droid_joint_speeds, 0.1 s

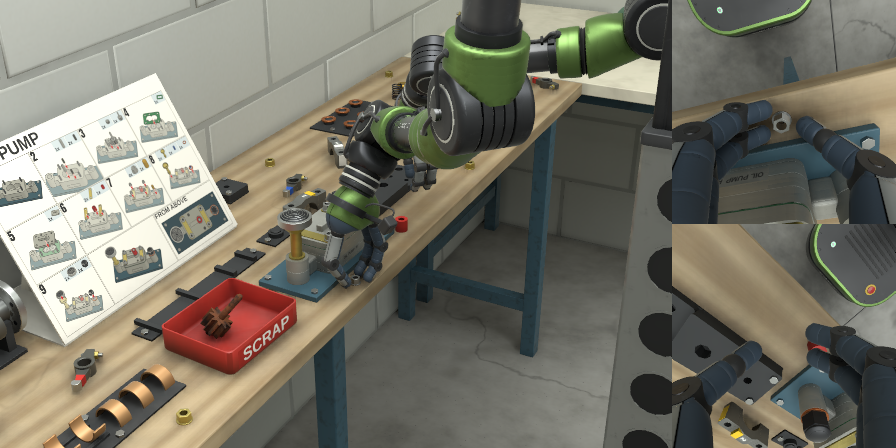R joints -16 -17 98 -38 -63 -109, 386 -195 880, 0 0 -100, -74 67 0, 36, tips 0 -27 145, 12 26 147, -12 26 147. L joints -41 0 71 -36 -89 -62, 366 57 817, 0 0 -100, 33 94 0, 20, tips 0 19 145, 12 -18 147, -12 -18 146. Torso joints 821. Base. Camera -284 1150 1578, 47 -75 -47, -86 -51 -3

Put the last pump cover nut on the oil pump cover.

[0.00, 0.00, 0.00, 0.00, 0.00, 0.00, 0.72, 0.000, 0.000, 0.000, 0.000, 0.000, 0.000, 0.000, 0.000, 0.000, 0.00, 0.00, 0.00, 0.00, 0.00, 0.00, 0.88, 0.000, -0.038, 0.006, 0.000, 0.047, -0.001, 0.000, 0.048, -0.005, 0.000, 0.000, 0.000, 0.00]
